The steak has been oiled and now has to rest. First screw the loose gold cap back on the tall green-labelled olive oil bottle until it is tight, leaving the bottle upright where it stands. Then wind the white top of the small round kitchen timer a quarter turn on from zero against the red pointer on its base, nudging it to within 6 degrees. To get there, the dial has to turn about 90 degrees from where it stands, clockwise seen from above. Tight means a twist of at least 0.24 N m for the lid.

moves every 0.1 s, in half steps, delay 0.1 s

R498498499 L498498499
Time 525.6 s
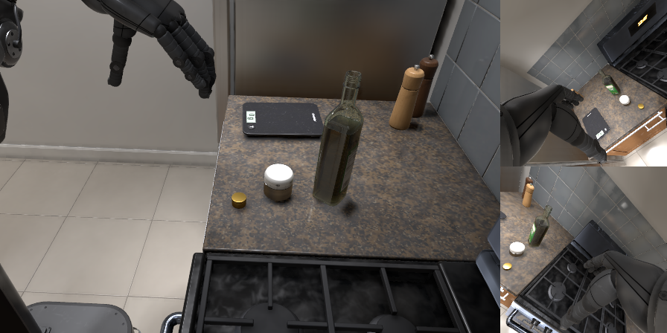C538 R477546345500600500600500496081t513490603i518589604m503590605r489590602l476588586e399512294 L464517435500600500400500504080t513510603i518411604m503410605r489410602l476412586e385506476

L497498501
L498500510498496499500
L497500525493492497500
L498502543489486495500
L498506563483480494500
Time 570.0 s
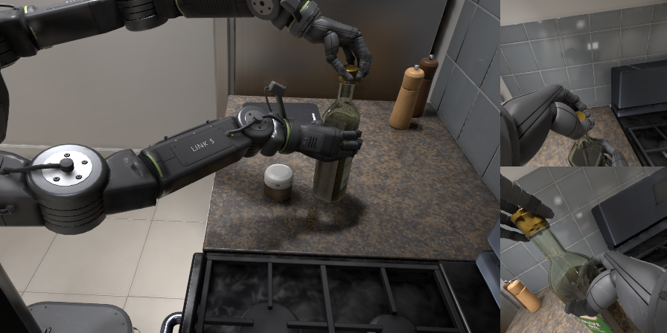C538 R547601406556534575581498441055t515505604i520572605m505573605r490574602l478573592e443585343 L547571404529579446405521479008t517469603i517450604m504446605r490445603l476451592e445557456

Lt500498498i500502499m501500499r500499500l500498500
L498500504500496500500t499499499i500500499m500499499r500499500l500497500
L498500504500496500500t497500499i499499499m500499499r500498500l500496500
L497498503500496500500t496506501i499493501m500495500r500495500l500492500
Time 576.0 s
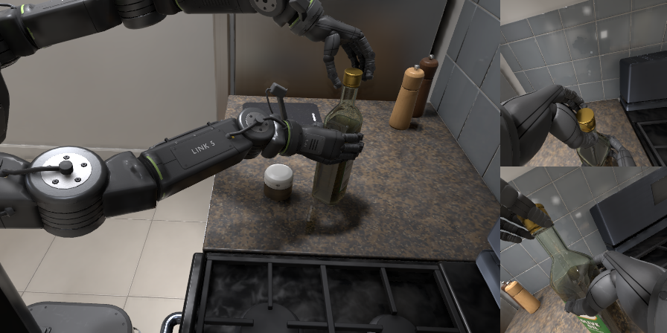C538 R548601405556534575580499441055t516506604i519573605m505574605r490574602l478574592e443585342 L547572404530587462409513460042t512489605i518433605m503434605r490433602l477432592e446550443

Lt500499500
L496496500504482500500
hold
L497500501
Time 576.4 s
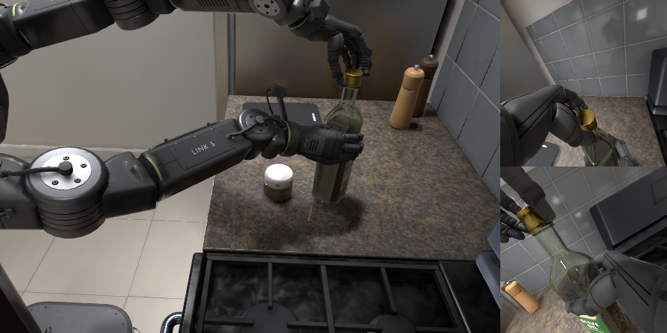C538 R548601405556534575580499441055t515506604i519573605m505574605r490574602l478574592e443585342 L547571404535590473420514441040t513487605i518434605m503434605r490433602l477432592e446549436

hold
hold
L496500500t500497500i500503500m500503500r500503500l500501500
L493500501500502500500t500492500i500509500m500509500r500509500l500507500
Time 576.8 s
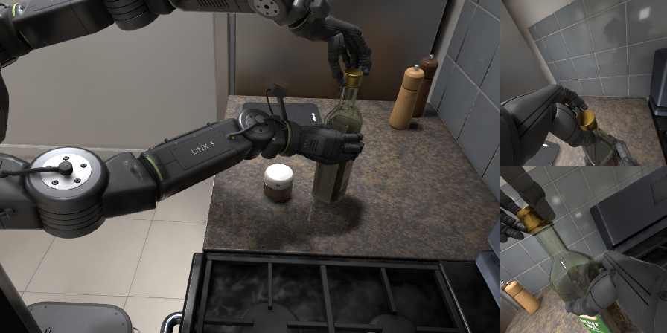C538 R548601405556534575580499441055t515506604i519573605m505574605r490574602l478574592e443585342 L547571404535590474421514441040t513487605i518435605m503434605r490434602l477432592e446549436

Lt500493500i500507500m500507500r500507500
L495500502500504500500t501487498i500506499m500503499r500507500l500508500
Lt502474491i500512496m500505497
Lt504463483i499520493m500509496
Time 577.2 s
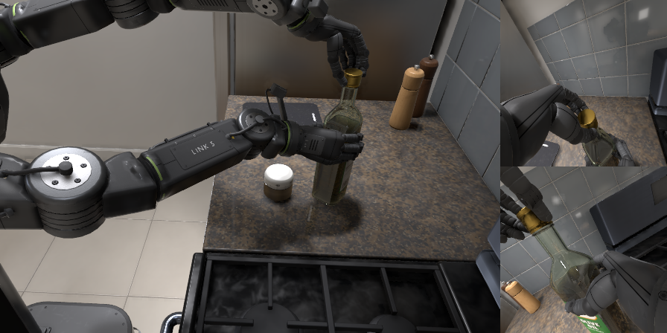C538 R548601405556534575580499441055t516506604i519573605m505574605r490574602l478574592e443585342 L547571405535590473420514442028t513481605i518440605m503441605r490442603l477440592e446548438

L497498501500502500500t504464482i499522492m501510496
Rt500548484l500499500 L497498501500506500500t504463481i499525491m501513496r500502500l500503500
L498498504500520500500t504462480i499527490m501514496
L498498504500534500500
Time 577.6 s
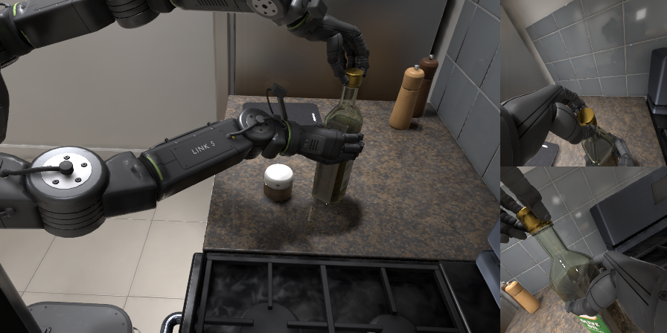C538 R548601405556534575580499441055t515506604i519573605m505574605r490574602l478574592e443585342 L547571405534590472419514443024t514477604i518440605m503441605r490445603l477443592e446549439

L500498504500546500500t504461479
Rt501548484l500498501 L500500504500548500500
L500500504498536499500
L498500504498522499500t500461478m502511496
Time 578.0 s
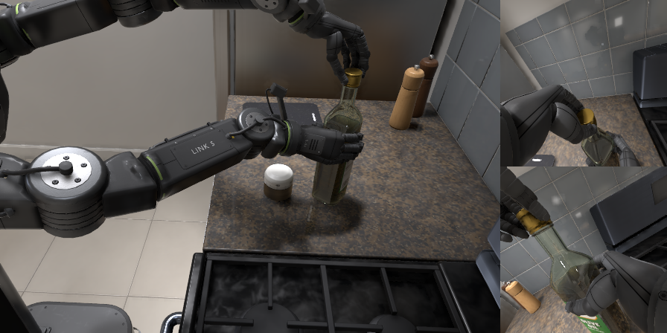C538 R548601405556534575580499441055t515506604i519573605m505574605r490574602l478574592e443585342 L547571405527590466408514463024t517478604i512441605m502443605r490445602l477444592e446551444

Rl500499500
Lt497460478
hold
L496498498500502500500
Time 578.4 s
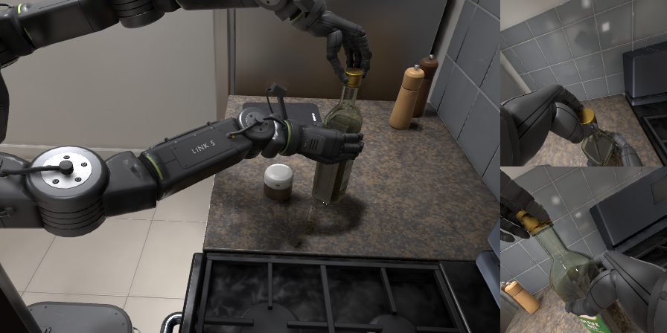C538 R548601405556534575580499440055t515506604i519573605m505574605r490574602l478573592e443585342 L547571405525590464406514469023t518478604i512441605m502443604r490445602l477444592e446551445

L497498501500504500500t495461478i504527490
L497498501500516500500
L497498501500526500500
L497498501500524500500t495462480i495519493m501512496
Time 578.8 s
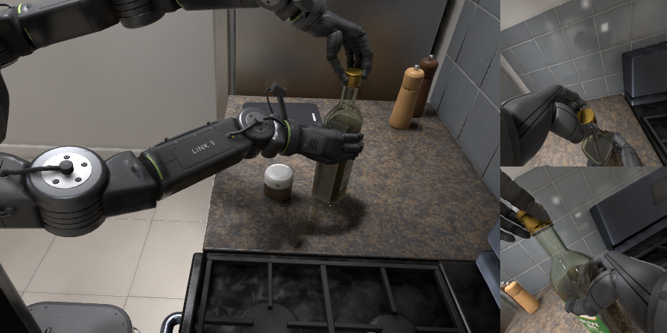C538 R548601405557534575580498440055t515506604i519573605m505574605r490574602l478573592e443585343 L547571405524590463405514472021t516477604i524445605m503441605r490445602l477444592e446552445

L498498504t495465482i493513495m502514495
Lt496469485i494509496m502517494r500507498
Lt496472487
Lt497473487i496511496m501517494
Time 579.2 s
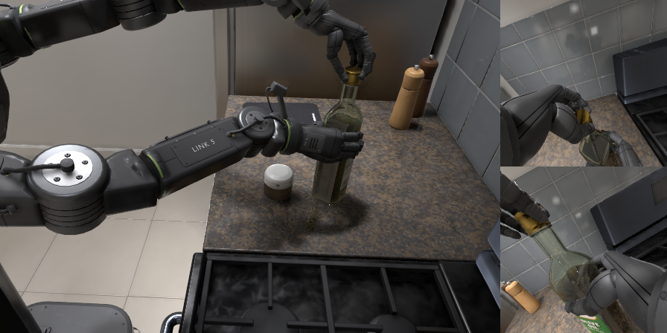C538 R548601406557534575580498440055t515506604i519573605m505574605r490574602l478573592e443585343 L547571405521590461403514480020t513475603i521446604m503439605r489445602l477444592e446553444

L497500503500502500500t497471486i497513495r502503499
Lt497470485
Lt498469485i497514495
Lt498468484i497515494r501506498
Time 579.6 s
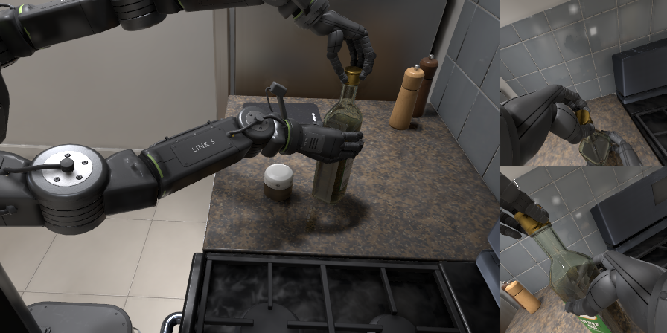C538 R548601406556534575580498440055t515506604i519573605m505574605r490574602l478573592e443585343 L547571405520590461403514481020t513475603i520446604m503439605r489445602l477444592e446553444

Lt498475490i498511496m501513496r501505498
L497500503t499491498i500504499m500505499r500502500
L497500501500498500500t500501500i501500500m500499500r500499500l500499500
Lt500501500i500499500r500498500l500498500
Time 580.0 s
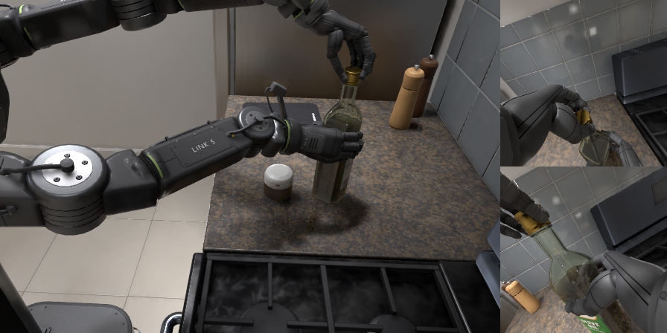C538 R548601406556534575580498440055t515506604i519573605m505574605r490574602l478574592e443585343 L547571404520590461403514481022t514477604i521446605m503439606r489446602l477444592e446553444

L497500503500496500500t499501499i499498500m500498500r500497500l500497500
L497500503t498501499i499498500m500497500r500496500l500497500
L497500503500496500500t498505500i499495500m500494500r500492500l500493500
Lt498508500i499491500m500494500r501491500l500490500
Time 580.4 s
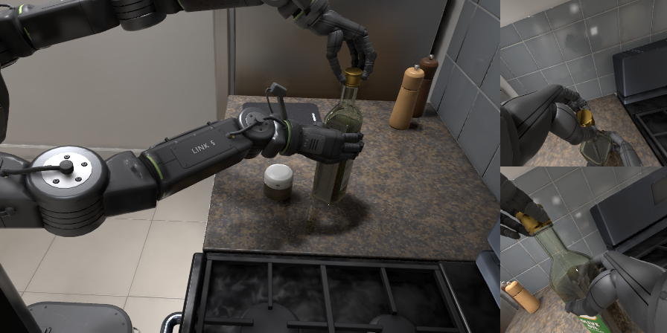C538 R548601405556534575580498441055t515506604i519573605m505574605r490574602l478574592e443585342 L547571404521590461403514480030t514481604i521441605m503436606r489442602l477441592e446553444

L496500500498496499500t498508501i497491500m501497500
L496500500489490500500t499504500i498496500m501501499
L496500500478484499500
L495502502470478499500t500499500m500502500e497500531
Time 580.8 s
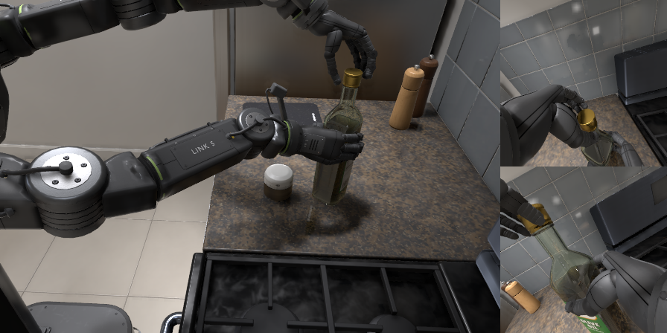C538 R548601405556534575580499441055t515506604i519573605m505574605r490574602l478574592e443585342 L547571405523588459404513476043t512488604i518433605m504433605r490434602l477432592e446553447

L495502502466476498500
L494502504467474496500
L495502502465474495500
L495502502466474493500
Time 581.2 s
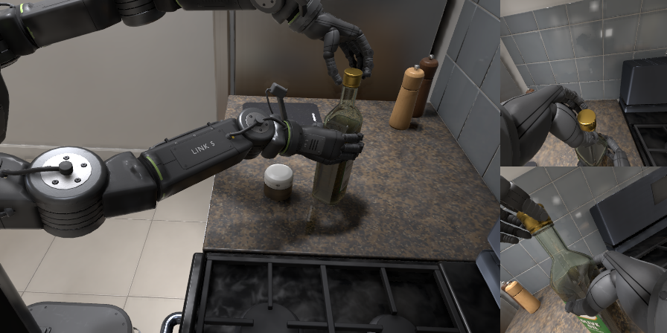C538 R548601405556534575580499441055t515506604i519573605m505574605r490574602l478574592e443585342 L547571405530580448408509461041t512488604i518434605m503434605r490434602l477432592e445552453

L495502502464474493500
L495502502465474491500
L494502499466472489500
L494504499466472487500
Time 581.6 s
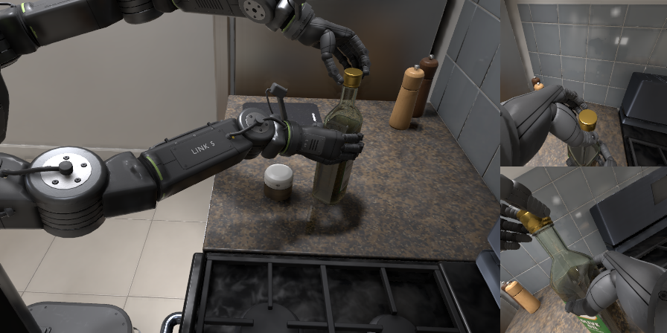C538 R548601405556534575580499441055t515506604i519573605m505574605r490574602l478574592e443585342 L547570405542567439415504447041t512488604i518434605m503434605r490434602l477432592e444554459

L494504499468472488500
L496502500476480489500
hold
hold
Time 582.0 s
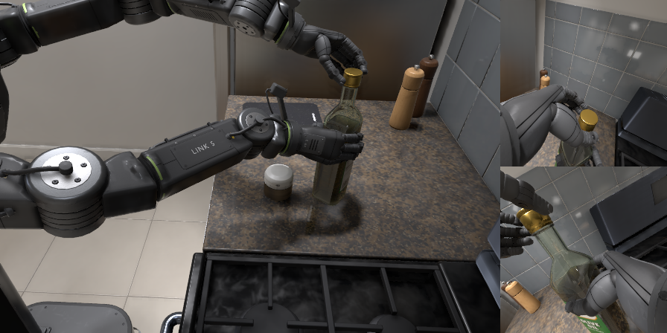C538 R548601405556534575580499441055t515506604i519573605m505574605r490574602l478574592e443585342 L546570405554554436424500435041t512488604i518434605m503434605r490434602l477432592e443555462

hold
hold
hold
hold
